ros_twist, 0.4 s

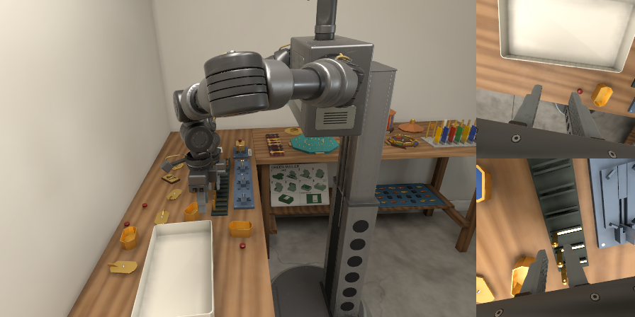R 458 -74 91, 0 0 -100, -100 0 0, 24. L 441 340 284, 1 0 -100, 0 -100 0, 40. Base. Camera 318 1044 762, 3 -90 -43, -100 -1 -4

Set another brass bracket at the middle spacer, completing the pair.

right_twist: {linear: {x: -0.001, y: 0.000, z: -0.056}, angular: {x: 0.00, y: -0.02, z: 0.00}}
right_gripper: {position: 0.000}
left_twist: {linear: {x: 0.000, y: 0.000, z: 0.000}, angular: {x: 0.00, y: 0.00, z: 0.00}}
left_gripper: {position: 0.040}
cmd_vel: {linear: {x: 0.000, y: 0.000}, angular: {z: 0.000}}
